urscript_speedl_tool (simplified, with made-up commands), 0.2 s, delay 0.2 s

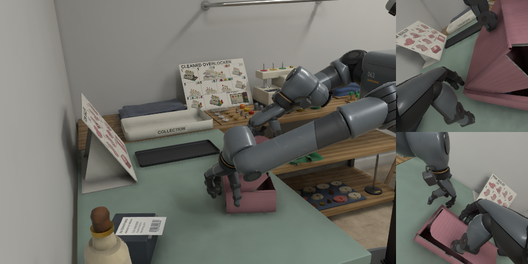R 172 406 979, -2 100 0, -100 -2 3, 52, tips 17 12 124, 27 81 124, 6 81 124, -13 40 67. L 53 516 890, 10 100 -1, 62 -7 -78, 70, tips 16 -3 124, 27 -89 125, 6 -90 125, -13 -40 66. Base. Camera 581, -2 33 94, 100 5 0

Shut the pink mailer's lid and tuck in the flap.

right: speedl(in_tool([0.000, 0.000, 0.000, 0.00, 0.00, 0.00]), a=5)
right: rq_move(118)
right: set_thumb([0.000, 0.000, 0.000])
right: set_index([0.000, 0.000, 0.000])
right: set_middle([0.000, 0.000, 0.000])
right: set_ring([0.000, 0.000, 0.000])
left: speedl(in_tool([0.000, 0.000, 0.000, 0.00, 0.00, 0.00]), a=5)
left: rq_move(71)
left: set_thumb([0.000, 0.000, 0.000])
left: set_index([0.000, 0.000, 0.000])
left: set_middle([0.000, 0.000, 0.000])
left: set_ring([0.000, 0.000, 0.000])
set_base([0.000, 0.000, 0.00])
